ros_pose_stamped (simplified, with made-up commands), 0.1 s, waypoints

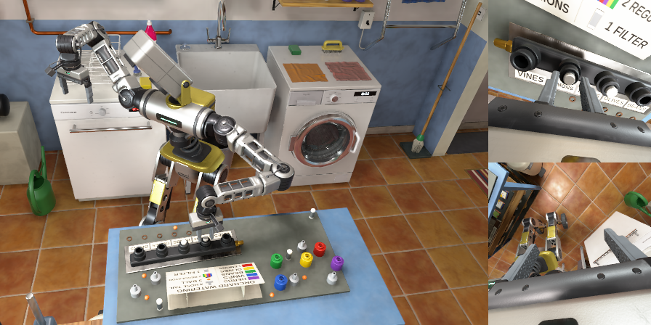R 251 -316 418, 0 0 -100, 0 -100 0, 110. L 378 326 103, 0 0 -100, 73 -68 0, 35. Base. Camera 1243 800 1316, -70 -29 -65, -44 90 8
right_pose: {position: {x: 0.2509, y: -0.3160, z: 0.4181}, orientation: {x: -1.000, y: 0.000, z: 0.000, w: 0.000}}
right_gripper: {position: 0.1100}
left_pose: {position: {x: 0.3776, y: 0.3263, z: 0.1028}, orientation: {x: -0.916, y: -0.400, z: -0.001, w: 0.001}}
left_gripper: {position: 0.0350}
base: {forward: 0.0000, left: 0.0000, turn_left: 0.000}

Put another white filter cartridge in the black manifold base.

left_pose: {position: {x: 0.3776, y: 0.3262, z: 0.1037}, orientation: {x: -0.914, y: -0.406, z: -0.002, w: 0.002}}
